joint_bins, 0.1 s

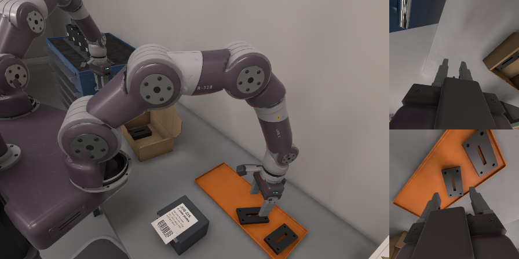R joints 45 47 25 77 0 31 4, 379 -500 90, 0 1 -100, -75 -66 0, 72. L joints 22 47 8 88 0 39 -21, 480 355 162, -3 0 -100, 1 -100 0, 30. Torso joints 786. Base. Camera -141 -523 683, 71 39 -59, 54 -83 9

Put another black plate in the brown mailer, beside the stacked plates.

128 136 129 124 126 123 132 194 128 128 128 128 128 128 128 80 128 128 128 128
